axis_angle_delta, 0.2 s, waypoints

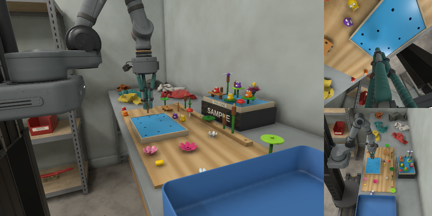R 392 130 90, 0 0 -100, 1 -100 0, 13. Base. Camera 220 -595 279, 30 92 -26, 95 -32 -5

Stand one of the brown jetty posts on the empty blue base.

position: -2.9 1.9 -0.6; rotation: 0.44 0.87 0.21 0.5; gripper: 0.8
base: 0.0 0.0 0.0
